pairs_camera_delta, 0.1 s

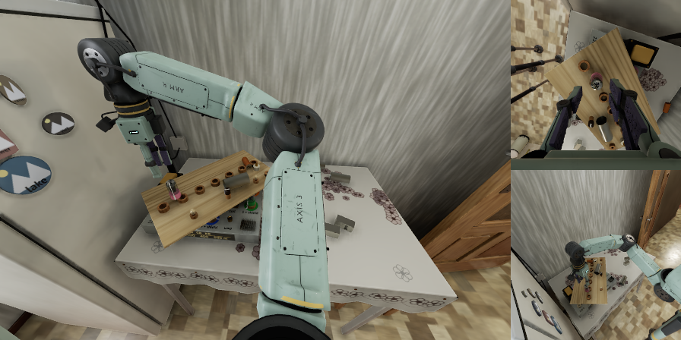R -265 -12 470, 0 78 62, -17 -61 77, 46. Base. Head 20 38. Camera 564, 0 -79 -62

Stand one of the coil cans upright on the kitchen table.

position x=+19 y=-10 z=-9 rotation rx=+0.0 ry=+1.2 rz=+0.9 | base forward=+0 left=+0 turn_left=+0.0
